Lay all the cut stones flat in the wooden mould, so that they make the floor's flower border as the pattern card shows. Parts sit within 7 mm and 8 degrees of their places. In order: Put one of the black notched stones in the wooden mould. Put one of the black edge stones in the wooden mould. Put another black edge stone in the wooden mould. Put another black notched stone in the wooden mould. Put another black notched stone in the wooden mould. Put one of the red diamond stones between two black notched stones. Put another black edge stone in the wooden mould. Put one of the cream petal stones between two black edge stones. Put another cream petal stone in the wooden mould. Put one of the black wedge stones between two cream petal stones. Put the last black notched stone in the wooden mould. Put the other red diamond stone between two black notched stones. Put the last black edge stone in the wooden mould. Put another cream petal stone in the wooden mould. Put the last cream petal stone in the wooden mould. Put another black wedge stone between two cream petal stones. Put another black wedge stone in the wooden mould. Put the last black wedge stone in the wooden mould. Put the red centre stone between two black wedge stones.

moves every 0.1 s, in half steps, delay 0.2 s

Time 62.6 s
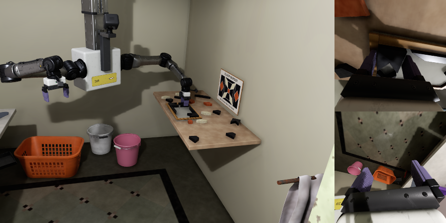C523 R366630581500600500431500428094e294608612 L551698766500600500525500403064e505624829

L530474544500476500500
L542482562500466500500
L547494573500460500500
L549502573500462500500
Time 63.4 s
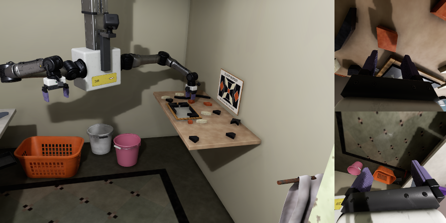C523 R366630581500600500431500428094e294608612 L565693788500600500562500421058e502622833

L507514512502494499500
hold
L501502502
hold
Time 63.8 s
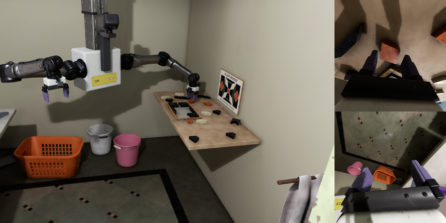C523 R366630581500600500431500428094e294608612 L568696792500600500567500426058e502622832

hold
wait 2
L500508500500498500500
L499516503498496501500
L499520503
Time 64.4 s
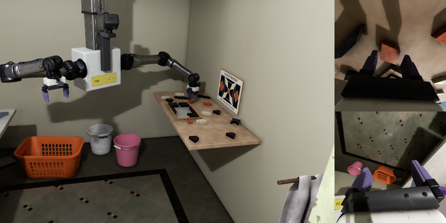C523 R366630581500600500431500428094e294608612 L568697792500600500568500426058e502623832

L499518503
L500514500
L500508500500500500479
hold
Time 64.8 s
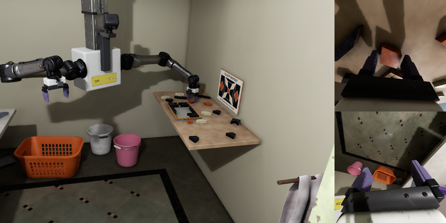C523 R366630581500600500431500428094e294608612 L568701792500600499568500427058e503623832

hold
L500498500
hold
hold
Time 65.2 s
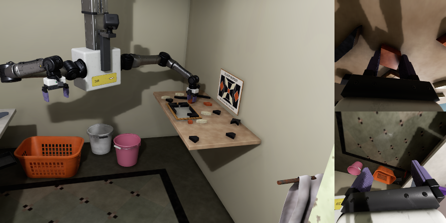C523 R366630581500600500431500428094e294608612 L567701792500600500568500427046e503623832

hold
L502484499
L500470500500502500500
L496454495500508500500
L489448490500518500500
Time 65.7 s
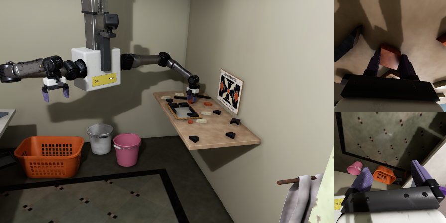C523 R366630581500600500431500428094e294608612 L568699792500600499568500427046e502623832

L477456477500528500500
L468470466500536500500
L462486462500540500500
L463494459500540500500
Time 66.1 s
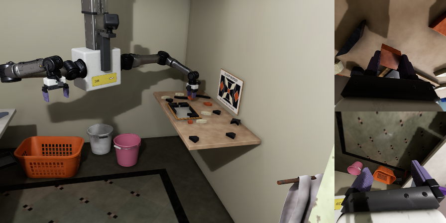C523 R366630581500600500431500428094e294608612 L564690789500600500557500418046e500621835

L462500462500540500500
L464500461500540500500
L462500462500540500500
L461500460500540500500
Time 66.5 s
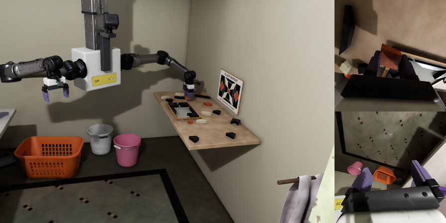C523 R366630581500600500431500428094e294608612 L556689781500600500531500405046e499620836

L462500462500542500500
L464500461501540502500
L464500461501540502500
L464502461498540501500
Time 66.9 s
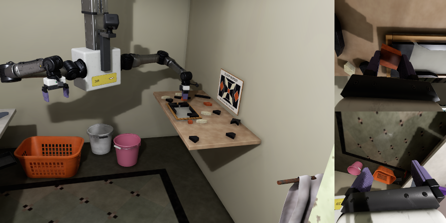C523 R366630581500600500431500428094e294608612 L549689773500600500502500400046e500621835

L465506465498538501500
L468510470500534500500
L478512479500528500500
L487512486500520500500
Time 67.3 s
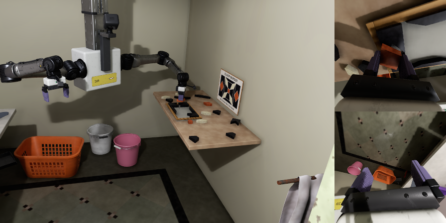C523 R366630581500600500431500428094e294608612 L541690766500600500475500403046e501622833

L494508492500512500500
L497502497500506500500
L500500500
hold
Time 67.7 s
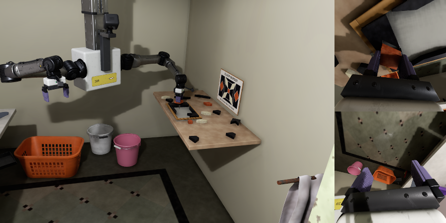C523 R366630581500600500431500428094e294608612 L539692763500600500462500407046e502622832

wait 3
L500500500
L500504500
L502508499501500502500
L502510499
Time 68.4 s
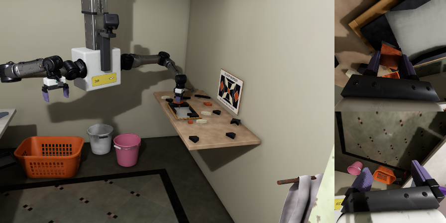C523 R366630581500600500431500428094e294608612 L539692763500600500462500408046e502622832

L500510500
L500512500
L500512500
L500512500
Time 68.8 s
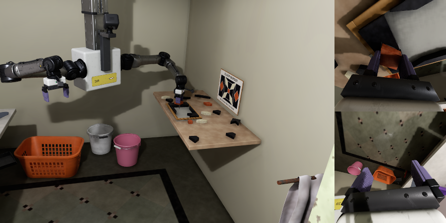C523 R366630581500600500431500428094e294608612 L539694763499600500462500408046e503623831

L500510500
L500508500
L500506500500500500510
L500504500500500500506
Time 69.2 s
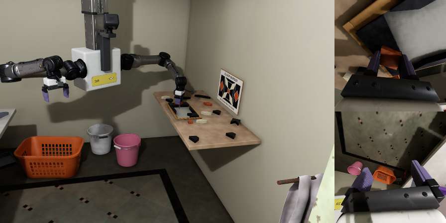C523 R366630581500600500431500428094e294608612 L539697763499600500462500408046e503623831

hold
hold
hold
hold
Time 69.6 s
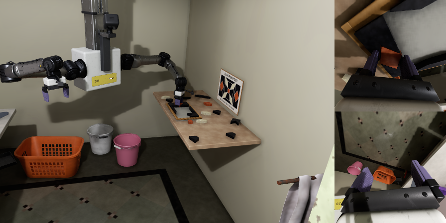C523 R366630581500600500431500428094e294608612 L539698763499600500462500408052e503623831

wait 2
L503484516500496500500
L509468535500492500478
L516466567500486500500
L522476593500480500500
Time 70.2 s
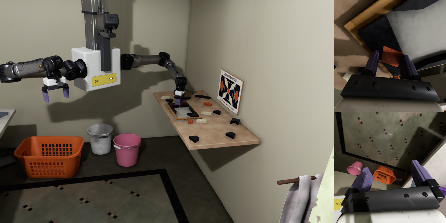C523 R366630581500600500431500428094e294608612 L539695766499600500464500407052e501622833

L524490607500478500500
L523498610499478498500
L522502608499478498500
L524504607500476500500
